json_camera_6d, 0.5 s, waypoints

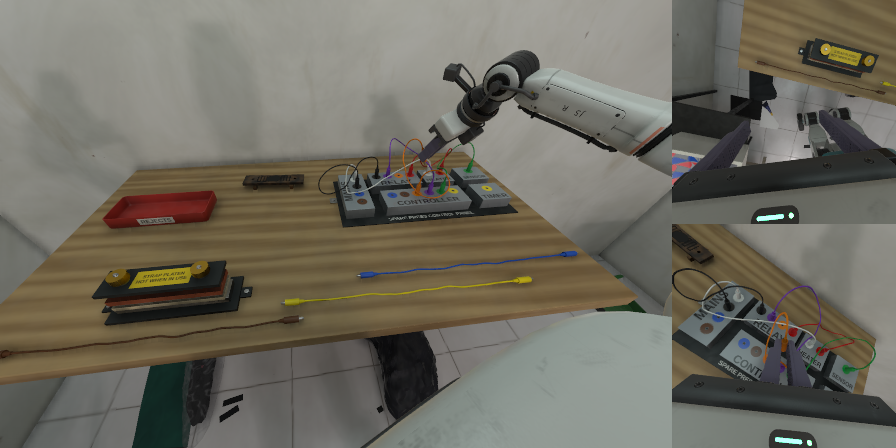R 245 -189 644, -17 22 96, 84 -48 26, 11. L -449 75 146, 0 75 66, 88 -32 36, 128. Base. Head -29 42. Camera 439, 0 -75 -66
{"right": {"position": [0.245, -0.189, 0.644], "rotation": [-0.517, -0.850, 0.099, 0.838, -0.479, 0.261], "gripper": 0.011}, "left": {"position": [-0.449, 0.075, 0.146], "rotation": [-0.478, -0.583, 0.657, 0.878, -0.317, 0.358], "gripper": 0.128}, "base": [0.000, 0.000, 0.000], "head": [-0.498, 0.726]}

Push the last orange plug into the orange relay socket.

{"right": {"position": [0.219, -0.198, 0.714], "rotation": [-0.214, -0.974, -0.070, 0.949, -0.224, 0.222], "gripper": 0.000}, "left": {"position": [-0.449, 0.075, 0.146], "rotation": [-0.478, -0.583, 0.657, 0.878, -0.317, 0.358], "gripper": 0.128}, "base": [0.000, 0.000, 0.000], "head": [-0.498, 0.726]}
